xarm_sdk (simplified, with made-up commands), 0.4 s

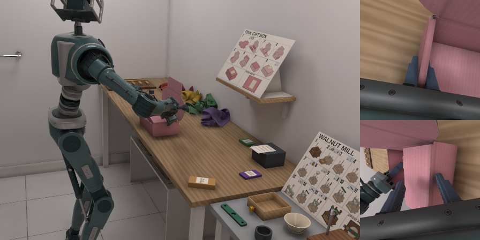R 463 -103 901, 21 75 -63, 22 -66 -71, 59. L 475 116 830, 59 -3 -80, -1 -100 2, 9. Base. Camera -277 -1863 1586, 40 85 -34, 91 -40 6
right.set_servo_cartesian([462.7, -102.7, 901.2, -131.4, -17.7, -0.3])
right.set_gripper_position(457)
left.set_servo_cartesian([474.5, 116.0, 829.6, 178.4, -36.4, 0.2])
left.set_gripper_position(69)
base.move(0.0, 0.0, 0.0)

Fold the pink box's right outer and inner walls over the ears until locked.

right.set_servo_cartesian([466.6, -112.3, 889.2, -131.7, -18.3, -0.4])
right.set_gripper_position(310)
left.set_servo_cartesian([474.7, 117.2, 823.7, 178.4, -37.3, -0.1])
left.set_gripper_position(0)
base.move(-0.1, 0.2, 0.0)
